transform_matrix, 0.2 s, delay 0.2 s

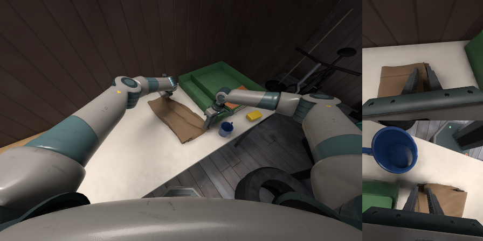R 575 -176 35, -12 19 -97, -57 79 22, 30. L 871 129 34, 48 26 -84, 56 -83 6, 30. Base. Head 0 54. Camera 130 -2 729, 58 0 -82, 0 -100 0
right matrix: -0.814 -0.569 -0.119 0.575 -0.581 0.791 0.191 -0.176 -0.015 0.225 -0.974 0.035; gripper: 0.030
left matrix: 0.678 0.555 0.481 0.871 0.495 -0.829 0.259 0.129 0.542 0.063 -0.838 0.034; gripper: 0.030
base: 0.000 0.000 0.000
head: -0.001 0.950

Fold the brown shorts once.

right matrix: -0.811 -0.583 -0.057 0.583 -0.586 0.805 0.094 -0.188 -0.009 0.109 -0.994 0.036
left matrix: 0.671 0.541 0.507 0.880 0.511 -0.833 0.212 0.115 0.537 0.117 -0.836 0.035
